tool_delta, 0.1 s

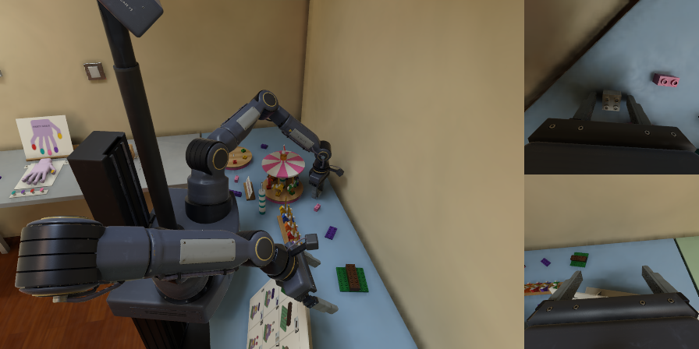R 131 649 433, 70 71 12, 17 0 -99, 110. L 244 968 1127, 0 100 0, -57 0 -82, 56. Base. Camera 987, -1 61 79, 100 1 0

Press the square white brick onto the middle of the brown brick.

R500500500500500500500 L500500500501500500460 B500500500
